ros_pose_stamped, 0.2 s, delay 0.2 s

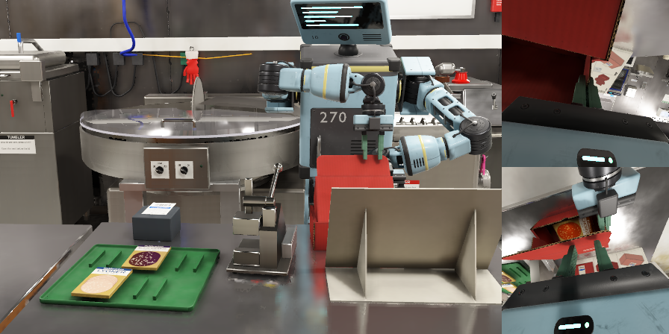R 463 45 1094, 18 0 -98, -1 100 0, 33. L 497 102 976, 96 4 -29, -5 100 0, 2. Base. Camera 2194 -175 1493, -97 -8 -24, -8 100 -1
right_pose: {position: {x: 0.4635, y: 0.0454, z: 1.0936}, orientation: {x: -0.003, y: 0.996, z: 0.002, w: 0.089}}
right_gripper: {position: 0.0328}
left_pose: {position: {x: 0.4971, y: 0.1015, z: 0.9763}, orientation: {x: -0.019, y: 0.803, z: 0.014, w: 0.595}}
left_gripper: {position: 0.0021}
base: {forward: 0.0000, left: 0.0000, turn_left: 0.000}

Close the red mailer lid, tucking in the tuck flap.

right_pose: {position: {x: 0.4635, y: 0.0455, z: 1.0941}, orientation: {x: -0.003, y: 0.996, z: 0.002, w: 0.089}}
left_pose: {position: {x: 0.4961, y: 0.1019, z: 0.9745}, orientation: {x: -0.020, y: 0.806, z: 0.011, w: 0.591}}
left_gripper: {position: 0.0221}
base: {forward: 0.0000, left: -0.0001, turn_left: 0.000}
